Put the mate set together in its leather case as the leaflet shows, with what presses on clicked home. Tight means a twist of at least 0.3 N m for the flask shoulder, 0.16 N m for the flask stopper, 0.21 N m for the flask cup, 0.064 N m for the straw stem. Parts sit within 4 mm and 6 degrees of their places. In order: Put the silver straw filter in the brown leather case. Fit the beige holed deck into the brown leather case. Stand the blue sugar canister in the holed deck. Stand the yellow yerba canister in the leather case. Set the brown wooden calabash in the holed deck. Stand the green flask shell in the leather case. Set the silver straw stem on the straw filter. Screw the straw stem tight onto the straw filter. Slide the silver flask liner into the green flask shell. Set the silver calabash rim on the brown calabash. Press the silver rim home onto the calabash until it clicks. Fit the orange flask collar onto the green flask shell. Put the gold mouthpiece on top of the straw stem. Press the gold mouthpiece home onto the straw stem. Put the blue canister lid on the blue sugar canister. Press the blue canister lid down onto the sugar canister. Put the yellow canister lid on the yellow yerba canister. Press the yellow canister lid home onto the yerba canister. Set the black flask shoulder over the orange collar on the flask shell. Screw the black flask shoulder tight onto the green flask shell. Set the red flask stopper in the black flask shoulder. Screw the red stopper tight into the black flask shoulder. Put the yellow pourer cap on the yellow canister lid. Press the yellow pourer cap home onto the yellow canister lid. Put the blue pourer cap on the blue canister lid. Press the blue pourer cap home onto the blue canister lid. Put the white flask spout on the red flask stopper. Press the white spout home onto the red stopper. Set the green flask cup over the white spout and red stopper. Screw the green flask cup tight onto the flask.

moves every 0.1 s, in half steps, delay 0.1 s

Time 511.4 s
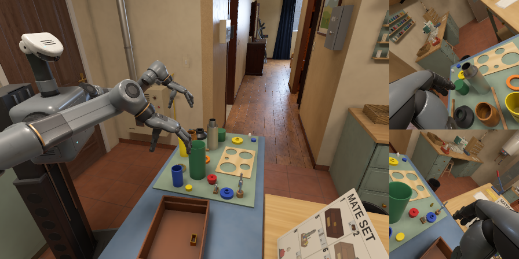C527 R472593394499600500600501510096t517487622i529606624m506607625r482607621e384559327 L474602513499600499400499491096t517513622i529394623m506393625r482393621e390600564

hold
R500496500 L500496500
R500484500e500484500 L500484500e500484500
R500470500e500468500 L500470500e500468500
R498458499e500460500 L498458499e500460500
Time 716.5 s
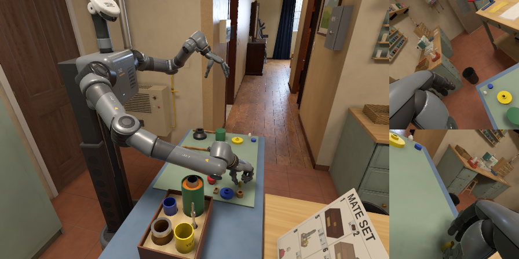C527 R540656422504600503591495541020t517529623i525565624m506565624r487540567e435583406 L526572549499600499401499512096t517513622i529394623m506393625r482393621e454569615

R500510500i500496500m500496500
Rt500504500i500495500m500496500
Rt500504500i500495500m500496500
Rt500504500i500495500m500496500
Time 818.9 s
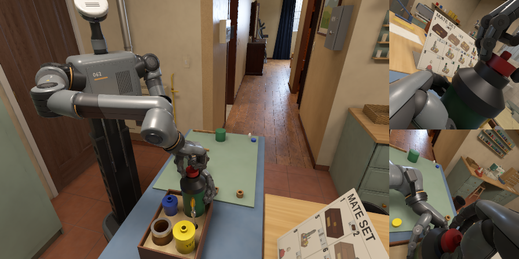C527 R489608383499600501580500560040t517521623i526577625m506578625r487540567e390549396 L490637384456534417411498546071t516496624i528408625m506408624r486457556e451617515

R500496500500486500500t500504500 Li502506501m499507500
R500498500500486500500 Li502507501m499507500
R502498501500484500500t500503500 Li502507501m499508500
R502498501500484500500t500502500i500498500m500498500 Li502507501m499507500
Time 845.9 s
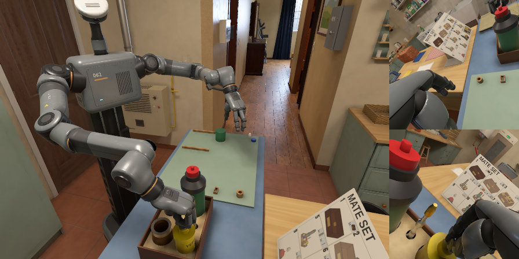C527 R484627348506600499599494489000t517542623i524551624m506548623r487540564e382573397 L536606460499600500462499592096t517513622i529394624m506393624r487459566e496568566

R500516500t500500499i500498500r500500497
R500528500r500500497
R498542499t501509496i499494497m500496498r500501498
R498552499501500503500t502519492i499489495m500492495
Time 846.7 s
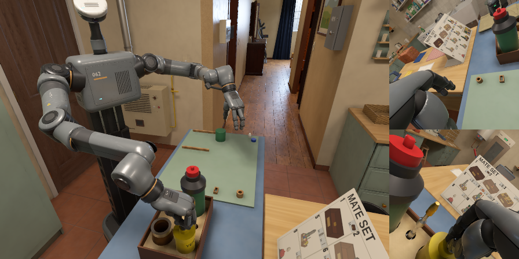C527 R484628349509600498599491489000t516544622i524551625m506547623r487542558e385573398 L535605462500600500462500592096t517513622i529394624m506393624r487459566e496568566

R497524497
R499520497
R498520499
R496520500 L501500498
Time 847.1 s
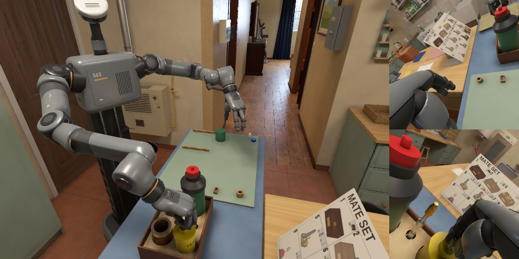C527 R485628348507600499599493489000t516543622i524551625m506547623r486542557e384573398 L536605461499600500462500592096t517513622i529394624m506393624r487459566e497568566

R496520500
hold
Rr500501500
hold
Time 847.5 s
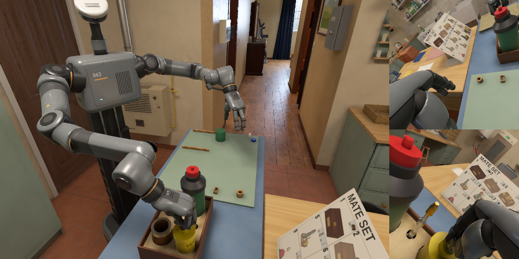C527 R484628348507600499599493489000t516544622i524551625m506547623r486543557e383573398 L536605461499600500462500592096t517513622i529394624m506393624r487459566e496568567

hold
hold
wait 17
R498506499t503519492i499488495m500493496r500499500 L503490503
R498492499t502509496i500495497m500499498r500498504 L508482512500498500500t500491502i499506501m500503500
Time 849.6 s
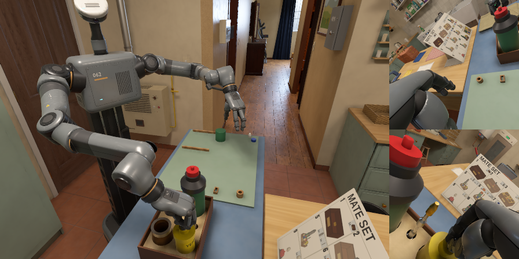C527 R484628348507600499599493489000t516544622i524552625m506548623r486543557e383573398 L536604461499600500462500592096t517513622i529394624m506393624r487459566e496567567

R496474498t501497500i500503499m500507501r500497507 L522492530500494500500t500485502i499512501m500509500
R493456501t500492502i501506500m500509502r500499505 L533510548500492500500t500483501i499514500m500512500
R472446505500504500500r500500506 L545530565498488499500t500488500i499512500m500512500
R445442506499508502500m500504501r500500504 L553548572500486500500t500489500i499512500m500512500
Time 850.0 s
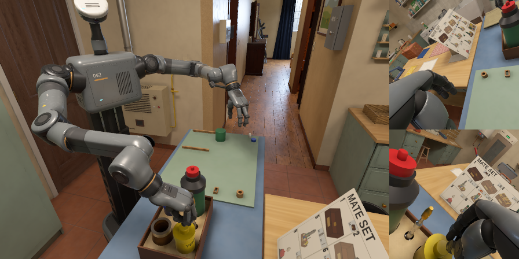C527 R481620348506600499599494487002t517538623i524557625m506556625r487541564e377572395 L543607471500600500456500590071t517495624i527410624m506405624r487459566e494565573

R419448505501512503500e399494472 L556560576500486500500t500492500i499513500m500512500
R401458505501516503500e385492477 L558564575501486498500t500491500i500505500m500512500
R390466505501518503500e381490486 L558566575501486498500t500495500i500505500m500506500
R386466505503518503500 L557564577500486500500m500505500
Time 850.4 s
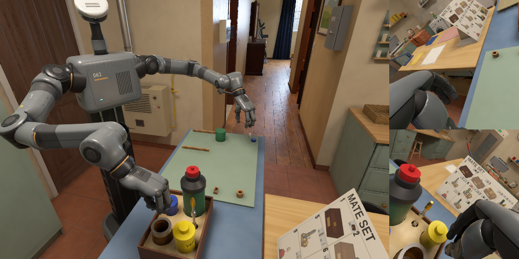C527 R461610350504600498597496476005t516536624i524558625m506558625r487540566e353570390 L556620487500600500446500584049t517485624i527421625m506419625r487459566e489566579

R385466507503518503500 L558564579500486500500t500498500m500502500
R386466510503518503500 L559566577501486498500t500485498i499508499m500508499r500500498
R387468508503518503500 L558568575501484498500t500497500i500502500m500502500r500501500
R393472504503516503500 L554568571500486500500t500503500i500498500r500500501
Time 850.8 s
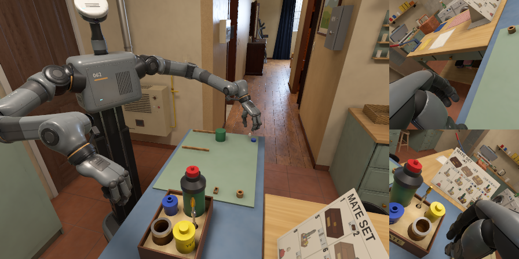C527 R439603352502600498593497464005t516536624i524558625m506558625r487540566e334566391 L568633503500600500439500579035t517477623i526427624m506425624r487459565e487569580

R408488504503514503500 L546566563500488500500
R426504504503512503500 L539566550501490498500
R453518503502508501500 L525558531501494498500
R478524501 L514542513
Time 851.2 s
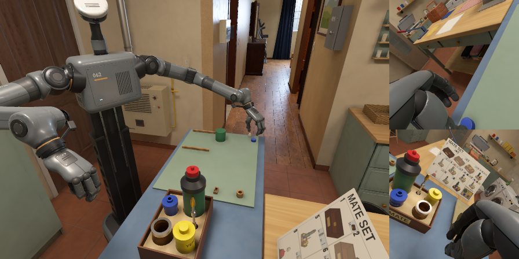C527 R419602353500600499589499455005t516536624i524558625m506558625r487540566e314556398 L578649516500600499432500573043t517483623i526423624m506423624r487459567e487578576

R492518499 L505522504
hold
L500500500
hold
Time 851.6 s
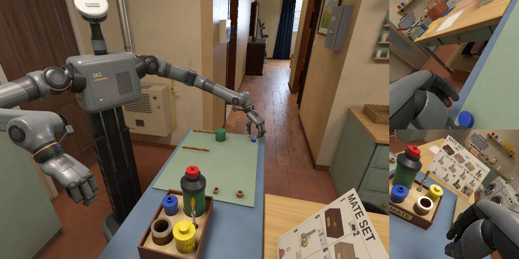C527 R418605353500600500589500455005t516536624i524558625m506558625r487540566e313556399 L578652516500600500432500573044t517483623i526423624m506423624r487459567e487579574

L500502500
L500518500499500497500
R501500498 L500532500495500496500
L499534502
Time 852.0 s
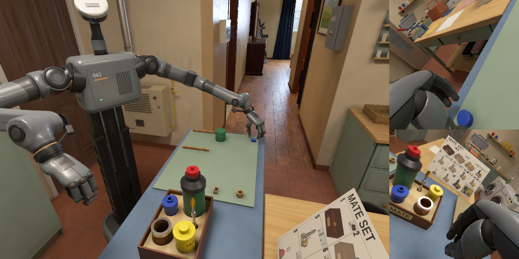C527 R418604353500600500589500455005t516536624i524558625m506558625r487540566e313556399 L578655516501600499432502573044t517483623i526423624m506423624r487459567e487580574

L499526502t500497500i500502500m500503500
L498518499t500495500i500505500m500505500
L500512500m500505500
L500506500t500496500i500505500m500505500
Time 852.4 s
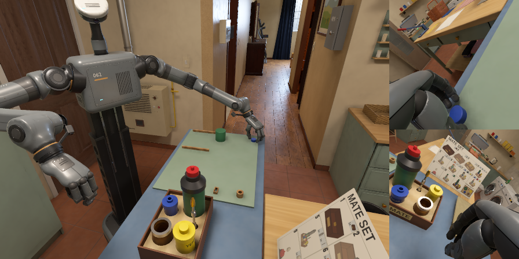C527 R418604353500600500589500455005t516536624i524558625m506558625r487540566e313556399 L578660517502600498432503573036t517480623i526427624m506428624r487459567e486584572

Lt500496500i500504500m500505500
Lt500496500i500504500m500505500
Lt500495500i500504500m500505500
Lt500495500i500504500m500505500
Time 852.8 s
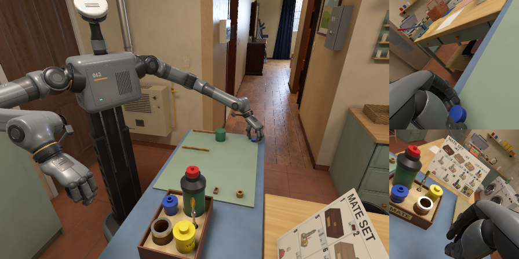C527 R418604353500600500589499455005t516536624i524558625m506558625r487540566e313556399 L578660517502600498432503573029t517478624i525432624m506434625r487459567e486584572

Lt500495500i500504500m500505500
Lt500494500i500504500m500505500
Lt500499500i500505500m500500499
L500502500t500493499i500502500m500502499
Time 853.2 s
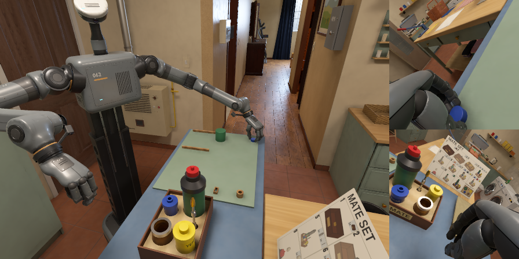C527 R418604353500600500589499455005t516536624i524558625m506558625r487540566e313556399 L578660517502600498432503573024t517477624i525436625m506437625r487459567e486584572

L497484497t501485496i500504498m500506497r500500497
L492462490t502478494i499507497m500509497
L475444469500508500500t502479494i499509497m500510496r500500497
L454440446500514500500i499511497m500511496r500500497e500468524
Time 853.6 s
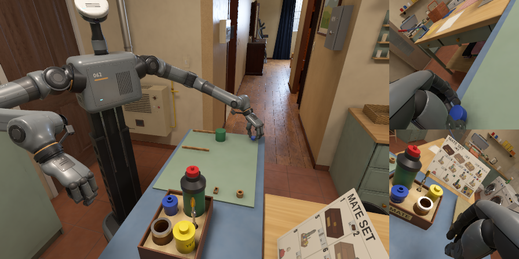C527 R418604353500600500589500455005t516536624i524558625m506558625r487540566e313556399 L576653513502600498434503575021t517474623i525435625m506437624r487459564e486580576

L439446426500520500500t502483495i499510497m500510496r500500497
L430456413500524500500t502481495i499511497m500510496r500500497
L427460405500526500500r500500497
L425462404499526502500
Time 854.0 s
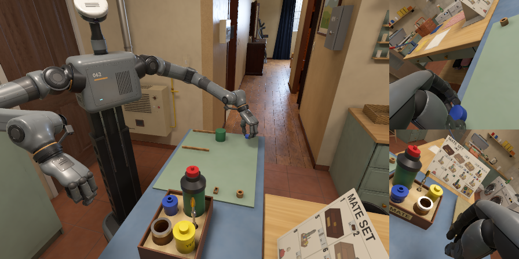C527 R418604353500600500589500455005t516536624i524558625m506558625r487540566e313556399 L561642495502600498447503585021t517474623i525435625m506438624r487459560e486576578

L423460404497524501500t502483496i499509498m500509497r500499497
L423460404497524501500t502485496m500508497
L423460404499526502500
L423462404500526500500t501486496i499508497m500507497r500499499
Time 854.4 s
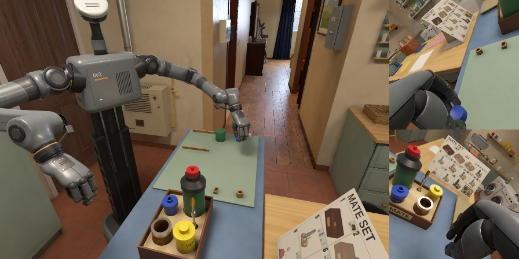C527 R418604353500600500589500455005t516536624i524558625m506558625r487540566e313556399 L543633473501600497465504593021t517474624i525435625m506438625r487458557e489577573

L423462404498526499500t501485496
L423460404497526501500t501486497
L425460404499524502500t501485496
L425460404499524502500t501486497
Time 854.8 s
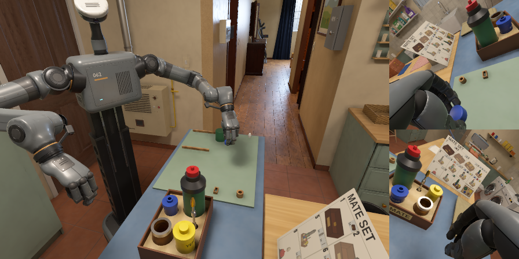C527 R418604353500600500589500455005t516536624i524558625m506558625r487540566e313556399 L526625452500600496483504599021t517475623i525435624m506438625r486458557e494580562

L423460404498526499500
L423462404498526499500
L423462404499524502500
L423460404499524502500
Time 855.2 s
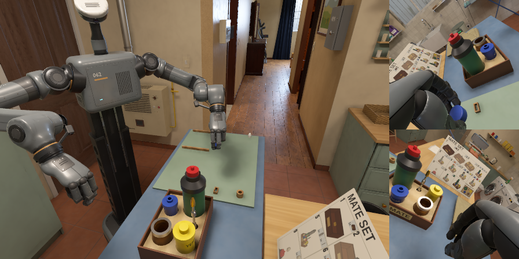C527 R418604353500600500589500455005t516536624i524558625m506558625r487540566e313556399 L509616430499600495503505600022t517475624i525436624m506438624r486458557e498583544

L423460404497524501500
L423460404497524501500
L425460404498526499500
L424460406498526499500t502484496
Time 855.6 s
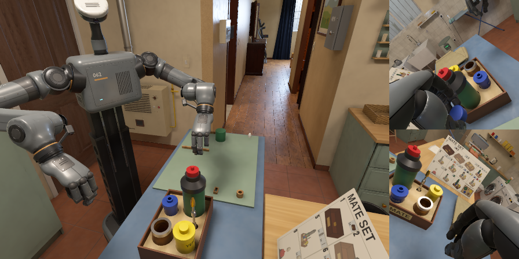C527 R418604353500600500589500455005t516536624i524558625m506558625r487540566e313556399 L492607409498600495522505597022t517475624i525436624m506438624r486458557e498581521

L426464407499524502500t502482496i499509498m500508497
L430472413499524502500t502480495m500509497
L440488424498524499500t502480494i499510497m500510496
L451506438498522499500i499511497
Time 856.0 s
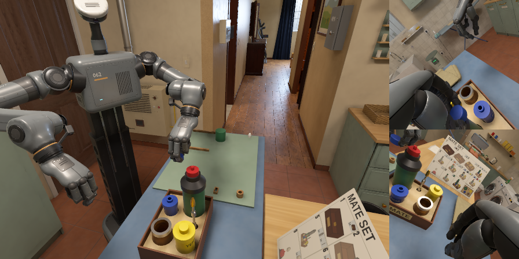C527 R418604353500600500589500455005t516536624i524558625m506558625r487540566e313556399 L476601390497600496541505591021t517474623i525435625m506438625r486458557e492576500

L463526455497514501500
L473542468
L483558479
L491570487t501487497i499508497m500507497
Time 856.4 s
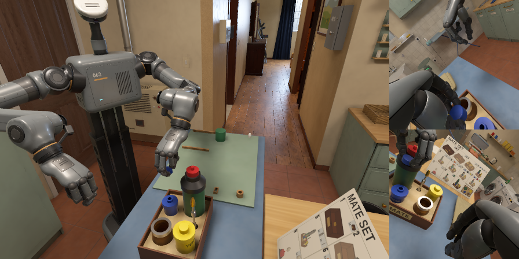C527 R418604353500600500589500455005t516536624i524558625m506558625r487540566e313556399 L469610382496600495546506588021t517474623i525435625m506438625r486458557e486577492

L494580493
L498582499
L499568502
L501550503e494512504
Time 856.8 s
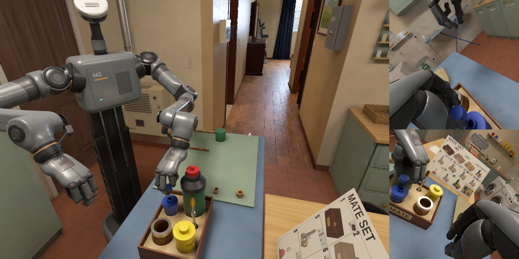C527 R418604353500600500589500455005t516536624i524558625m506558625r487540566e313556399 L468626381496600495546506589021t517475624i525435624m506438625r486458557e483582492

L502526501
hold
hold
hold
hold
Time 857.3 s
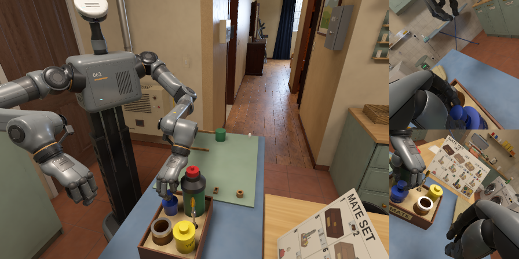C527 R418604353500600500589500455005t516536624i524558625m506558625r487540566e313556399 L468631381496600495546507589021t517475624i525435624m506438625r486458557e482584493

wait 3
L500508500498500499500
L500518500496500500500
L500522500
L502520501
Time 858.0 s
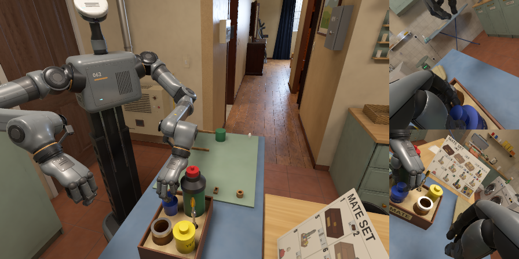C527 R418604353500600500589500455005t516536624i524558625m506558625r487540566e313556399 L468634381496600493546508588021t517475624i525435624m506438625r486458557e482585493

L500518500
L497514501
hold
hold
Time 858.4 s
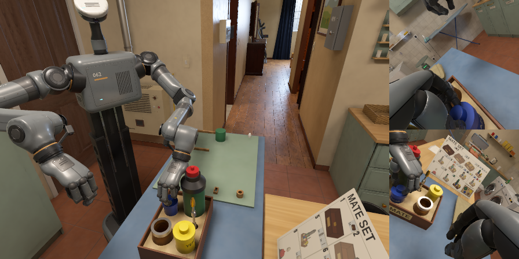C527 R418604353500600500589500455005t516536624i524558625m506558625r487540566e313556399 L468636381496600493546508588021t517475624i525435624m506438625r486458557e481586493

hold
L502500501t501489498i500506499m500505498
L502498501t500496499i500502499m500502499
L500498500t500501500i500499500m500499500
Lt500501500i500499500m500499500
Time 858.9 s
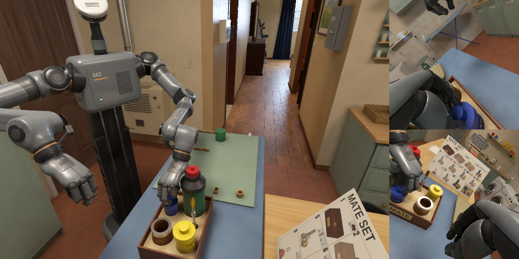C527 R418604353500600500589500455005t516536624i524558625m506558625r487540566e313556399 L469636381496600493546508588023t517476624i525435624m506437625r486458557e481586493

Lt500501500i500498500m500498500
L499496502t500502500i500498500m500498500
L498488504501500498500t500505500i501494500m500493500r500501502
L500480504503500497500t500495500i500502500m500503500r500502510
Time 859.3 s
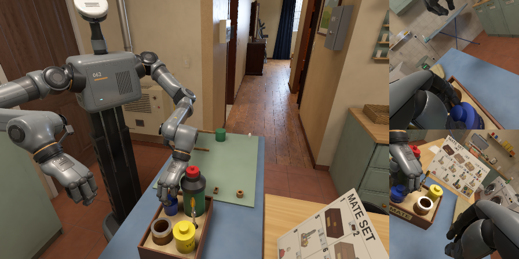C527 R418604353500600500589500455005t516536624i524558625m506558625r487540566e313556399 L468636381496600493546508589028t516478624i525432624m506435625r486458557e482586494

L501478503t500493500m500505500
L499482502503500499500
L498488499t500494500i500504500m500506500
L500496500502500501500t500495500i500504500m500506500
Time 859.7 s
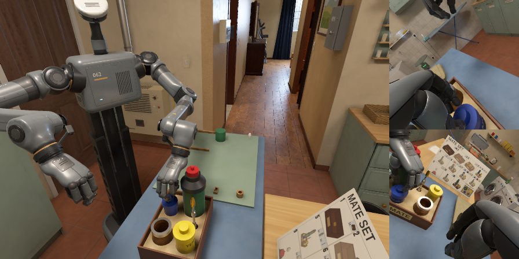C527 R418604353500600500589500455005t516536624i524558625m506558625r487540566e313556399 L468631382498600495546506589019t516472624i525435624m506438625r487460566e483584493

Lt500495500i500504500m500506500
L500502500t500495500i500504500m500506499
Lt500495500i500504500m500506499
Lt500495500i500504500m500504500
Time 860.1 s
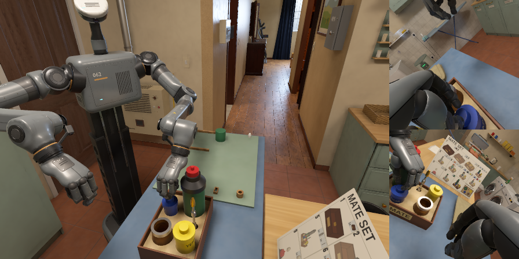C527 R418604353500600500589500455005t516536624i524558625m506558625r487540566e313556399 L468632382497600496546505589006t517466624i525440624m506446625r487459566e482584493

Lt500495500i500505500
Lt500495500i500505500
L500502500t500495500i500505500
Lt501495498i500502499m500502498
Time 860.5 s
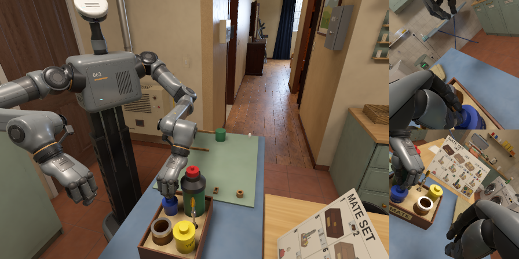C527 R418604353500600500589500455005t516536624i524558625m506558625r487540566e313556399 L468632382497600496546505589000t517460624i524445625m506449625r487459566e482584493

Lt502485494i499507497m500507496r500500498
L500502500t502483493i499508497m500508496r500500497
L500508500t501493498i500504499m500503499r500500497
L499516502t500498500i500501500m500501500r500500497
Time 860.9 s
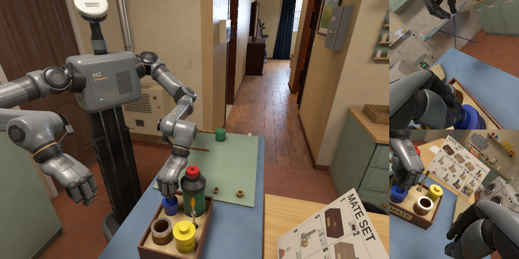C527 R418604353500600500589500455005t516536624i524558625m506558625r487540566e313556399 L468632381497600496546505589000t517457623i524447624m506451624r487459564e482584493

L499526502m500501500r500500497
L501542503t501489496i500505498m500504498
L502550501t503480491i499511496m500509495r500499498
L502558501t504477489i499513494m500512493r500499498
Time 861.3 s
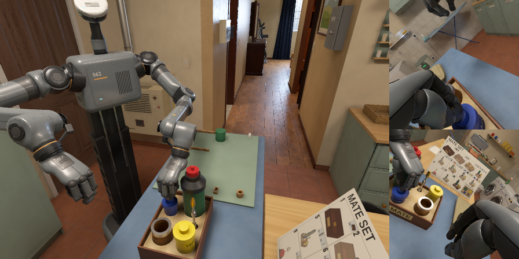C527 R418604354501600499589499455005t516536624i524558625m506558625r487540566e313556399 L468634382497600494546507589000t516455622i524446625m506450624r487459561e481585492

L503560499r500499497
L503556499m500510494
L506510487502500501500r500499498 B500500500
R506508487
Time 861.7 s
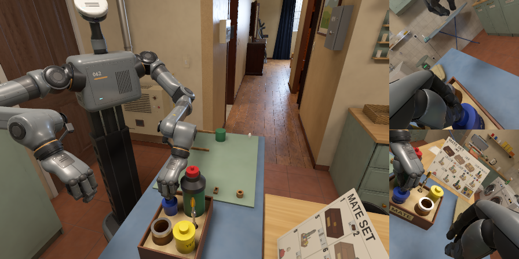C527 R418604354501600499589499455005t516536624i524558625m506558625r487540566e313556399 L468634382497600494546507589000t517454622i524446624m506451624r487458558e481585492

L502510490r500499499
hold
hold
hold
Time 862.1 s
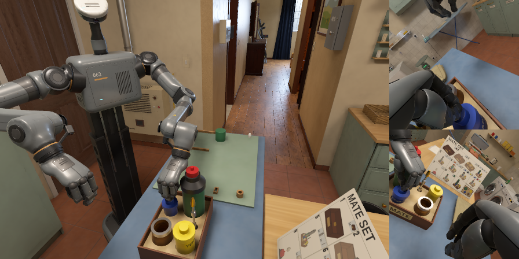C527 R418604354500600499589499455005t516536624i524558625m506558625r487540566e313556399 L468633381497600493546507589000t517454622i524446624m506451624r486457557e481585492

L502508496
L501506498t503480490i499512495
L502504501
Lt503481489i499511495m500509494
